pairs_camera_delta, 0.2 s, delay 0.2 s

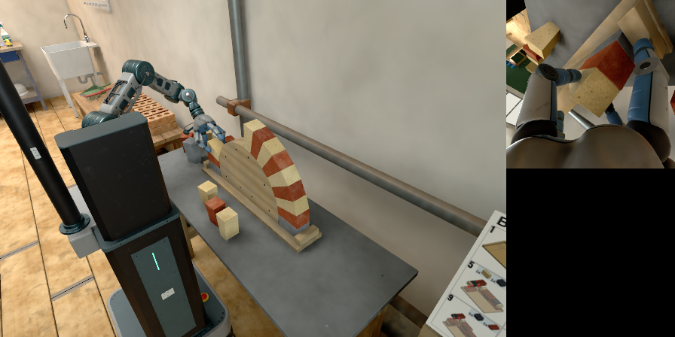R -172 -100 1386, 48 87 -12, 80 -38 46, 54, tips 0 -35 157, 98 0 156, 0 38 157, -97 0 156. Base. Camera 821, -7 -83 -56

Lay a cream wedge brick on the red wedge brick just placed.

position x=-9 y=-46 z=-14 rotation rx=+10.2 ry=-3.3 rz=+6.2 grip=+36 thumb thumb_x=+0 thumb_y=-20 thumb_z=+1 index index_x=+18 index_y=+0 index_z=-11 middle middle_x=+0 middle_y=+17 middle_z=+0 ring ring_x=-16 ring_y=+0 ring_z=-9 | base forward=+0 left=+0 turn_left=+0.0
